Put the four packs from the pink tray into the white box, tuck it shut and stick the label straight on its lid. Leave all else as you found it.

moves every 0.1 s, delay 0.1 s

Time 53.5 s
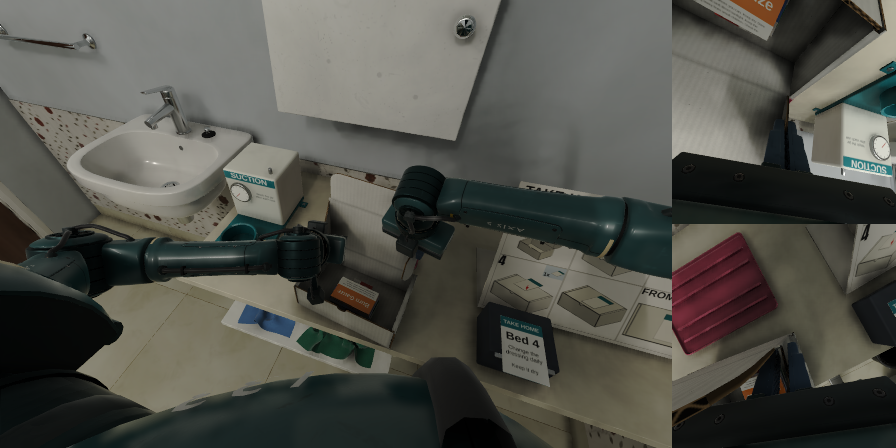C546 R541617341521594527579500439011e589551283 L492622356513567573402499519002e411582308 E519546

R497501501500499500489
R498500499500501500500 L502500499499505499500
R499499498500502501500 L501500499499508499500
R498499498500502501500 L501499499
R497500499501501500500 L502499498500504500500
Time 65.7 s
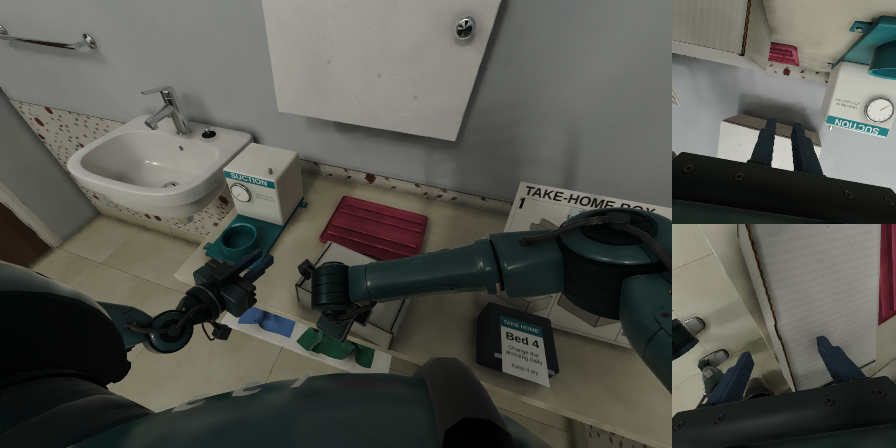C546 R509637319517594529550466580080e565557289 L465621343553518583417494555025e379561285 E519546

R536463520497497508460 L565497470510510513500e524538512
R544473533497498509460 L565498469510511513500e528537513
R544480537498499509460 L565498469511512514500e533537513
R540484532499500506460 L566498468512514515500e537537512
R534487524500500504460 L566498467514515516500e541534513
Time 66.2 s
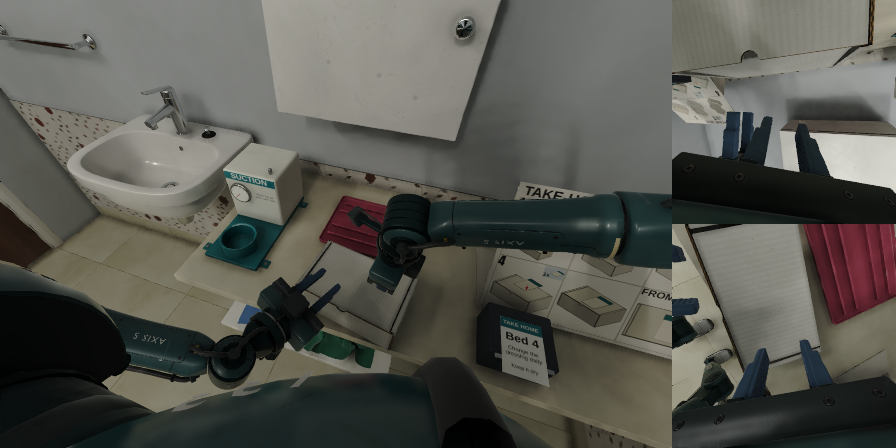C546 R528621332502597526551477583035e587545285 L499620327564518575433465565030e393581291 E519546

R520492513 L564499466515516517500e545529514
L563499465516516518500e549524515
L563499464517517518500e553520515
L563499463519518518500e556516515
L562500463521517517500e560512513
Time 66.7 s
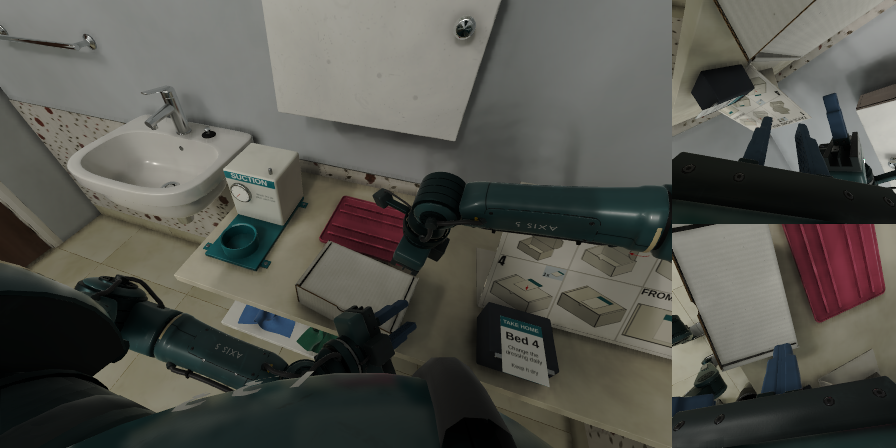C546 R535618337500597526552478583000e594543281 L533620309577522560470430565030e418596298 E519546

L560500464522516516500e562508510
L555501466521514514500e559505505
L549502468519512511500e554502501
L540502474516510508500e544500498
L531502479512507506500e534499497
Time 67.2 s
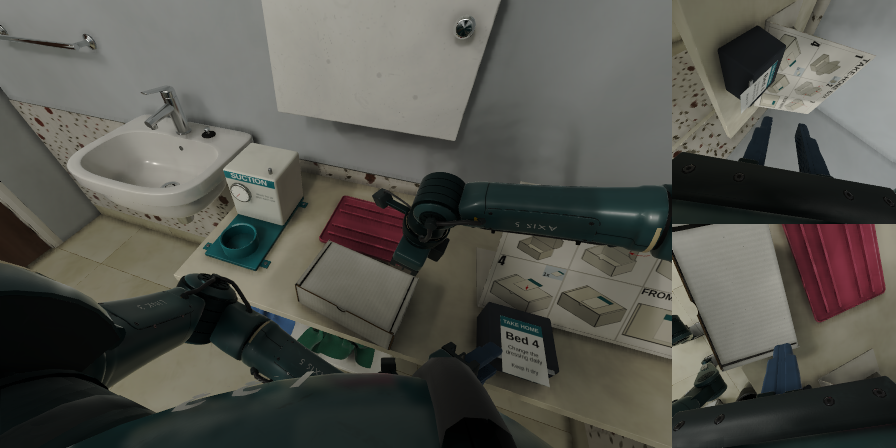C546 R535618336500597526552478583000e593543282 L562621290585523547504407538030e449600302 E519546

L518502488507504504500
hold
hold
hold
hold
